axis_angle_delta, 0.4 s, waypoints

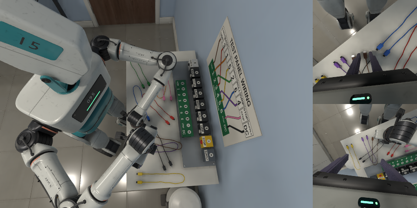R 433 -77 308, 0 0 -100, 0 100 0, 128. L 321 29 41, 0 0 -100, -3 100 0, 34. Base. Camera 503 -131 1069, -15 33 -93, 90 43 1

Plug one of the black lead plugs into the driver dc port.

left position: -0.4 0.0 -2.7; rotation: -0.82 -0.56 0.14 0.1
base: 0.0 0.0 0.0
